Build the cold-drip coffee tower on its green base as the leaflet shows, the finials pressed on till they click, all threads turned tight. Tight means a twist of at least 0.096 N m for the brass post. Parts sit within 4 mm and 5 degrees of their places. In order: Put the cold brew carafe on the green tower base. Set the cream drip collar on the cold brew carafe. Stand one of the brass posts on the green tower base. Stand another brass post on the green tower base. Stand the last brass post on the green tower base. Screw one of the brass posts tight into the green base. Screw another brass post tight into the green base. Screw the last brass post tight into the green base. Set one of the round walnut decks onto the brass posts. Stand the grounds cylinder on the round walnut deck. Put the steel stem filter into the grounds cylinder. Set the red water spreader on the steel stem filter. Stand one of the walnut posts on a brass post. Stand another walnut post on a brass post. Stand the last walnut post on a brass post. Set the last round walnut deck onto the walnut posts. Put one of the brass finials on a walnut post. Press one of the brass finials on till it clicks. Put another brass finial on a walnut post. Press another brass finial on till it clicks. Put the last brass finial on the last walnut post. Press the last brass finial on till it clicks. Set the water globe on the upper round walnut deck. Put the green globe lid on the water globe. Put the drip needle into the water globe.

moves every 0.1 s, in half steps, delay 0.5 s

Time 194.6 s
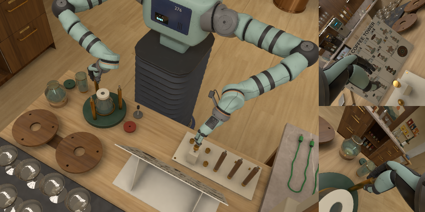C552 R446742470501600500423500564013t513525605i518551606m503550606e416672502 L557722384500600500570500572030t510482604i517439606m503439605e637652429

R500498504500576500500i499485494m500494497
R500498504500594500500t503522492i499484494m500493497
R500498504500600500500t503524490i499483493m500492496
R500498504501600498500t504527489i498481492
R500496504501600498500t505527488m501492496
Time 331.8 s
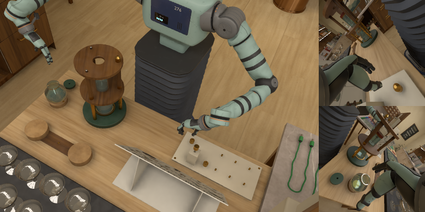C552 R388722485500600500572500431080t509488602i518591603m504593605e408676560 L553757410500600500597500475034t513484605i518437605m503437605e631710446

L502498501
L502498501
hold
hold
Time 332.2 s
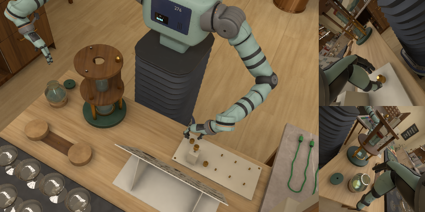C552 R388722485500600500572500431080t509488602i518591603m504593605e408676560 L560766412500600500597500475034t513484605i518437605m503437605e633712453

hold
L497496501
hold
L502498501
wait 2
L502514501500498500500
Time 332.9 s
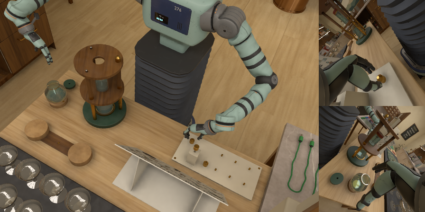C552 R388722485500600500572500431080t509488602i518591603m504593605e408676560 L560766412500600500597500475034t513484605i518437605m503437605e633712453

L501528503e487520513
L501530503
L502526501
L502514501
hold
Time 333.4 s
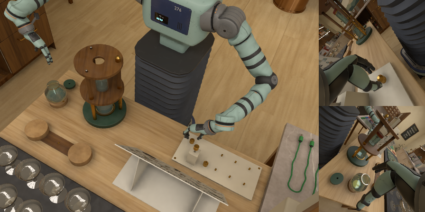C552 R388722485500600500572500431080t509488602i518591603m504593605e408676560 L559767411500600500597500476034t513484605i518437605m503437605e633712452

L502498501
hold
Lt501493500i500506500m500506500
Lt501491500m500505501
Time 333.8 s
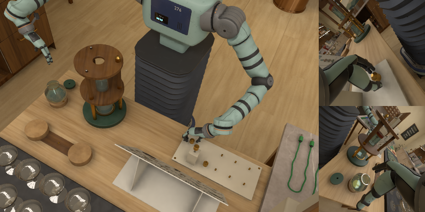C552 R388722485500600500572500431080t509488602i518591603m504593605e408676560 L559773412500600500597500476034t513484605i518437605m503437605e631716455

Li500506500m500506501
Li500506500m500506500
Li500504500m500506499
hold
Lt500497499i500504499
Lt500496499i500505499m500503499
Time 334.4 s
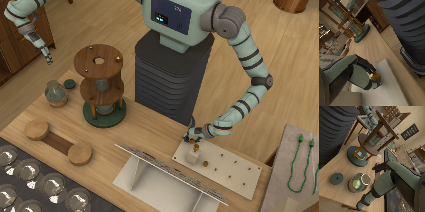C552 R388722485500600500572500431080t509488602i518591603m504593605e408676560 L559773412500600500597500476024t514478605i518442605m503441606e630716455

Lt500495499i500506499m500504499
Lt500494499m501505499
Lt500492498i500505498
Lt500490498m501505499
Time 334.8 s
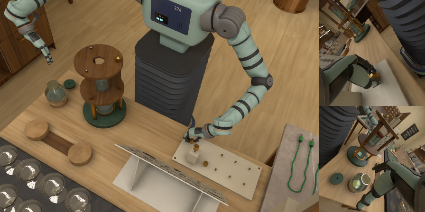C552 R388722485500600500572500431080t509488602i518591603m504593605e408676560 L559773412500600500597500476017t514476605i518446605m503447605e630716455

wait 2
L502496501
L502492501t499497499i499498501m499499499
L502482501t499496499m498498499
L502476501t499495498i498497501m498497499
